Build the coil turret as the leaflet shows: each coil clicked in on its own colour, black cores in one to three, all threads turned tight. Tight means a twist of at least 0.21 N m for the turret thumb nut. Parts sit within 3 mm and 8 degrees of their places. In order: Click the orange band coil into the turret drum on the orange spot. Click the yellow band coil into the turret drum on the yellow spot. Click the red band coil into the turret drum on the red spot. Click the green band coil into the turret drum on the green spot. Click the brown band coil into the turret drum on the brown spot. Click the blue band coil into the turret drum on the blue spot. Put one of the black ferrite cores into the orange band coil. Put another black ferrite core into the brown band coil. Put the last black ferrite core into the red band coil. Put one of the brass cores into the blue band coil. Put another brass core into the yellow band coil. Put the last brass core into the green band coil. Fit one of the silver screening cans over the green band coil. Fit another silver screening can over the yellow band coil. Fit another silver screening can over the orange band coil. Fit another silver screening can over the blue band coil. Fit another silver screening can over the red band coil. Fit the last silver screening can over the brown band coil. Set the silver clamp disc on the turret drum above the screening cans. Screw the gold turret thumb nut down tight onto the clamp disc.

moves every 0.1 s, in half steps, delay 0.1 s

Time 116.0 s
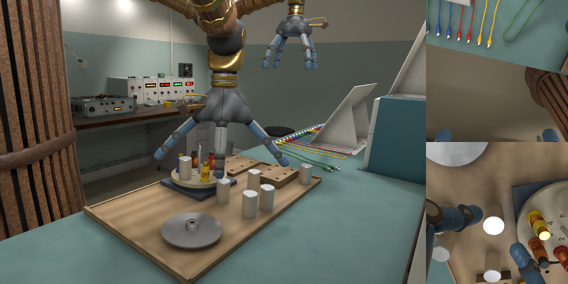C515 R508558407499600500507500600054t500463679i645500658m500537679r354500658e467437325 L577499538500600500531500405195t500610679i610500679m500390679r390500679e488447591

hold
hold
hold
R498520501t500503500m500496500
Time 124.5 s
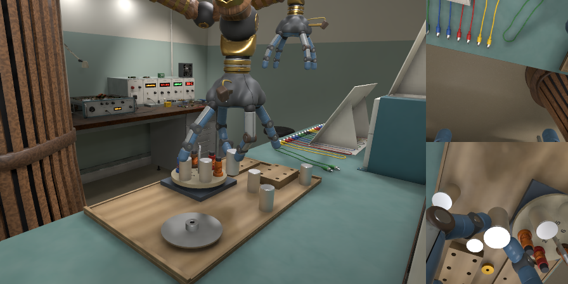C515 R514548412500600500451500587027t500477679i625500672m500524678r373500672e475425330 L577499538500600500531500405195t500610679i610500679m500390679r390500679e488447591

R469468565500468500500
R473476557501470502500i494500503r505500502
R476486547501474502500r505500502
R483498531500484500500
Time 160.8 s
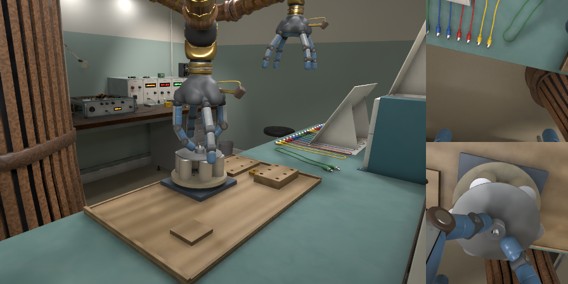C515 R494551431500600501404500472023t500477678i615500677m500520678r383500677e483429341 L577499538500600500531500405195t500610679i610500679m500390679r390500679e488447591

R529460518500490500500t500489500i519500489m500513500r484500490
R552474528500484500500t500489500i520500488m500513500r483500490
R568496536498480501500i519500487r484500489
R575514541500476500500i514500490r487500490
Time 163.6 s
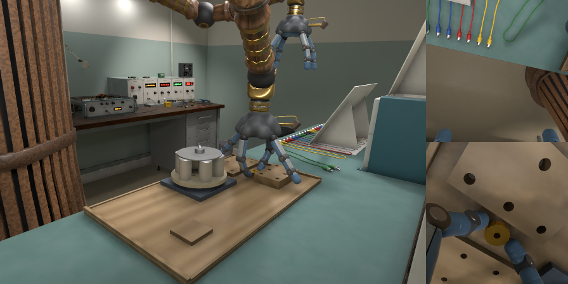C515 R535577453500600500425500434033t500473678i644500659m500526679r354500658e497446375 L577499538500600500531500405195t500610679i610500679m500390679r390500679e488447592

Rt500504500m500495500
Rt500501500m500498499
Rt500504497i499500500m500493496r502500502
Rt500508495i496500504m500487493r506500505
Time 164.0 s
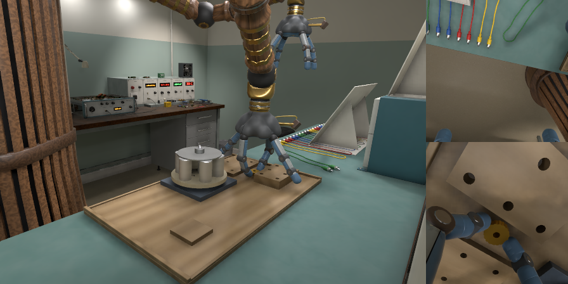C515 R535576452500600500425500434028t500476679i644500659m500524679r354500658e497446375 L577499538500600500531500405195t500610679i610500679m500390679r390500679e488447591

Rt500509495i492500507m500486492r509500508
Ri492500506r509500507
R496496498t500509496i492500506m500487493r508500506
R496490498i493500505r508500506
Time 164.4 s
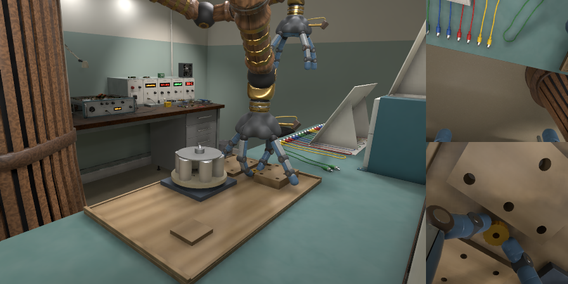C515 R535577453500600500425500434026t500477678i637500665m500522678r362500664e497446375 L577499538500600500531500405195t500610679i610500679m500390679r390500679e488447591

R498482497i493500505m500488494r508500505
R496466498i495500503r508500505e505478496
R489452496500496500500e505466491
R476434486500490500500i499500500r506500503e502454473
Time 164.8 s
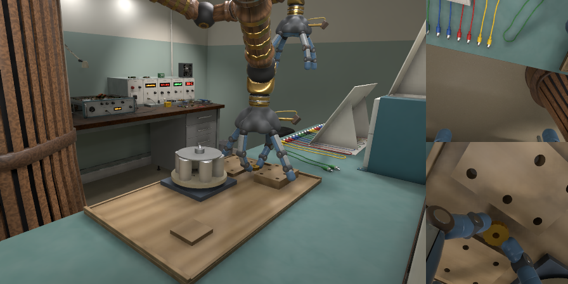C515 R534571452500600500425500433026t500477678i628500672m500522678r373500672e497443374 L577499538500600500531500405195t500610679i610500679m500390679r390500679e488447592

R460424478500484500500i497500501r506500503e498446461
R443424469500476500500i496500502r506500503e492440451
R428432463500470500500i494500503m501488494r506500503
R420442459500466503500i494500503r505500502
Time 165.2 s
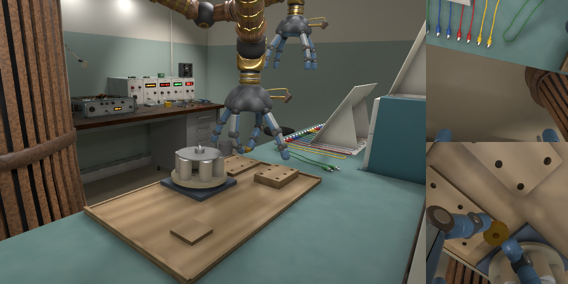C515 R525556447501600500436501423026t500477678i624500673m500522678r379500675e497430365 L577499538500600500531500405195t500610679i610500679m500390679r390500679e488447592

R418448457500464503500
R417456458500464503500i495500502r503500501e481454459
R417462458500464503500e482452464
R422470462500468503500
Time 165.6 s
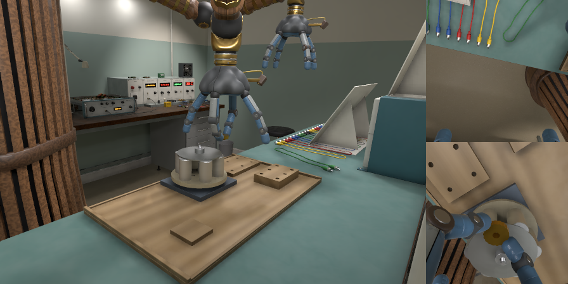C515 R507545438501600500459501409026t500477678i618500676m500522678r384500677e492418354 L577499538500600500531500405195t500610679i610500679m500390679r390500679e488447592

R433476466498472501500
R452486474498480501500
R472494484500488503500
R487500493
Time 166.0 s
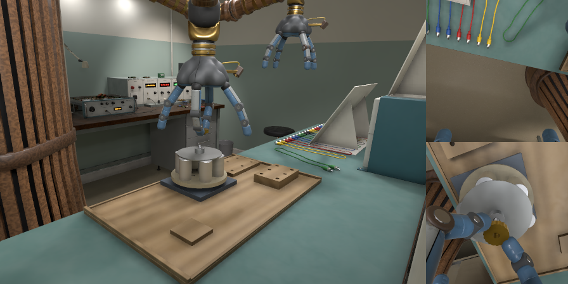C515 R495541432500600500477500403026t500477678i617500677m500522678r384500677e488411347 L577499538500600500531500405195t500610679i610500679m500390679r390500679e488447591

hold
hold
hold
R494516499
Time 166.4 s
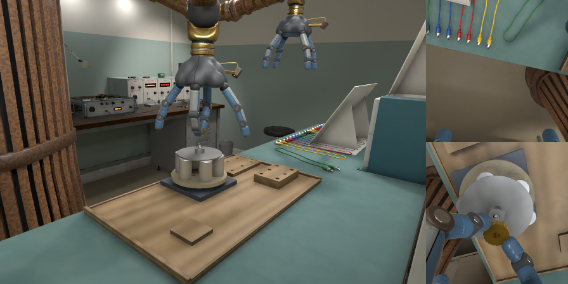C515 R494541432499600500478500403026t500477678i617500677m500522678r384500677e488411346 L577499538500600500531500405195t500610679i610500679m500390679r390500679e488447591

R494532499
R496534498
R499526498
R497516500
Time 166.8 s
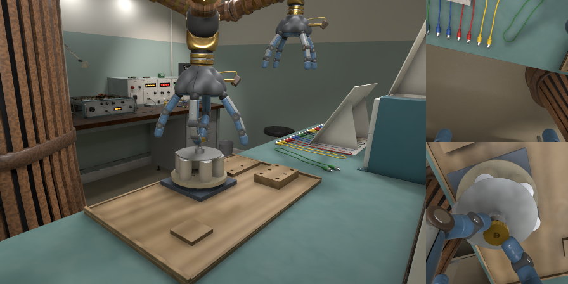C515 R494547432499600500477500403026t500477678i617500677m500522678r384500677e488415347 L577499538500600500531500405195t500610679i610500679m500390679r390500679e488447591

R497508500500506497500
R497504500500542497500
R497500500500582500500
R497500500500600500500t500509495i499500501m498487494
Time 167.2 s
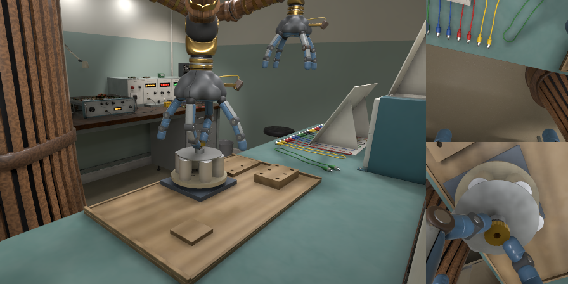C515 R494549432500600500456500410026t500477678i617500677m502523678r384500677e487420346 L577499538500600500531500405195t500610679i610500679m500390679r390500679e488447591

R499500498500604500500
R499500498500602500500
R497500500500602500500e472556481
R497500500499602498500
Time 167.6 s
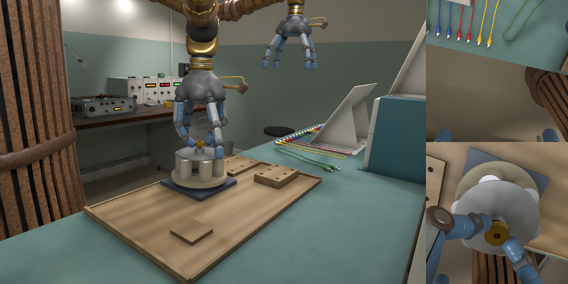C515 R494549432499600501409500458026t500478678i616500677m500523678r384500677e481432339 L577499538500600500531500405195t500610679i610500679m500390679r390500679e488447591

R497500500499602498500
R497500500500602500500
R497500500500602500500
R497500500499602498500
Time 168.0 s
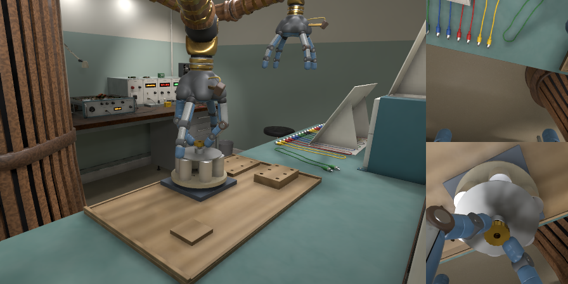C515 R494549432500600501410499544026t500478678i616500677m501523678r384500677e473446334 L577499538500600500531500405195t500610679i610500679m500390679r390500679e488447591

R498500501499604498500
R497500500500606500500
R498500501500606500500
R498500501499606498500
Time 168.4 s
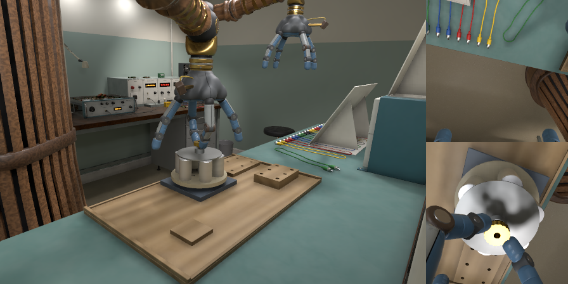C515 R494549432500600501470499595026t500477678i616500677m501523678r384500677e463462333 L577499538500600500531500405195t500610679i610500679m500390679r390500679e488447591

R497500500499606498500e460570516
R497500500500608500500
R497500500500608500500
R497500500498606501500
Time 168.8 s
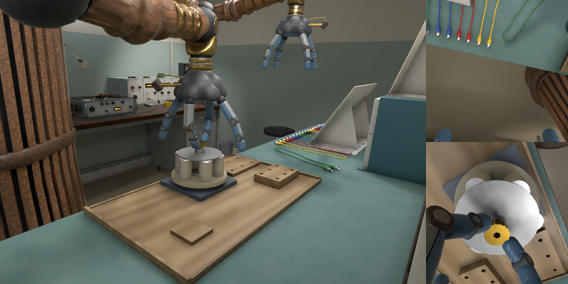C515 R494549432500600500550500587026t500477678i616500677m501523678r384500677e452478336 L577499538500600500531500405195t500610679i610500679m500390679r390500679e488447591

R498500501497606500500
R498500501499606498500
R497500500499606498500
R499500498499606498500e449566558
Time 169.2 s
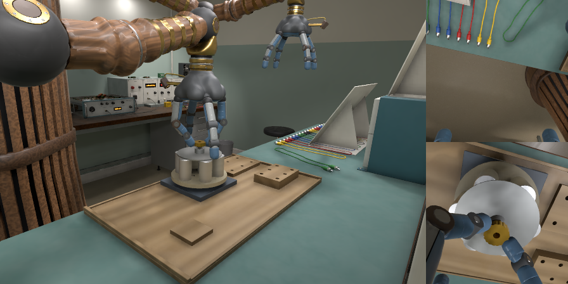C515 R494549432500600500597500523026t500477678i616500677m500522678r384500677e440495344 L577499538500600500531500405195t500610679i610500679m500390679r390500679e488447591

R497500500500606500500
R497500500500604500500
R497500500497598500500e457552572
R497500500497594500500e475530550
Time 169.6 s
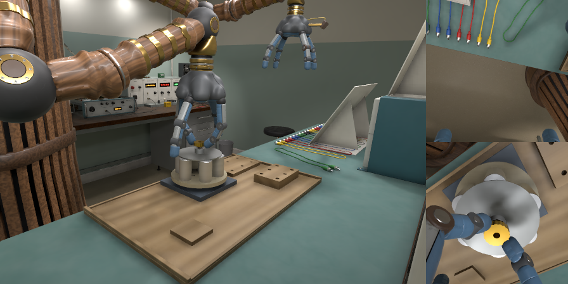C515 R494549432499600501584501446026t500477678i616500677m500523678r384500677e426510358 L577499538500600500531500405195t500610679i610500679m500390679r390500679e488447591

R497500500499592498500m497487494e493512521
R497500500499588498500e502502503
R497500500500556500500e506498501
R497500500500520500500
